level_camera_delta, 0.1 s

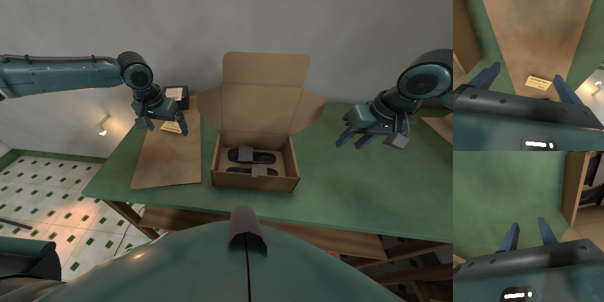R 336 323 317, 2 98 20, -100 0 10, 40. L -192 357 417, 4 98 20, -98 0 20, 110. Base. Head 5 48. Camera 485, 0 74 67, 100 0 0

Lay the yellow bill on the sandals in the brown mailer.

R500500500 L486506552500505501500 B500500500
